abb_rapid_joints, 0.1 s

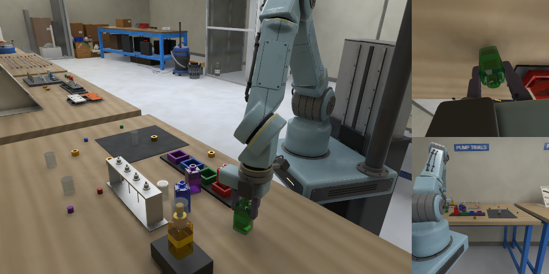R joints -35 37 14 107 -25 44 7, 412 351 55, 0 0 -100, 63 -78 0, 35. Torso joints 518. Base. Camera 637 818 448, -23 -89 -40, -97 24 2
MoveAbsJ [-34.9,37.2,14.0,106.6,-25.3,44.2,6.8], vmax, fine, tool0;
g_MoveTo 34.9;
Set_torso [518.2];
Set_base [0.0,0.0,0.0];

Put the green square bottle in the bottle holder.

MoveAbsJ [-34.5,36.3,14.2,106.6,-25.3,45.2,6.1], vmax, fine, tool0;
g_MoveTo 27.1;
Set_base [0.0,0.2,0.0];
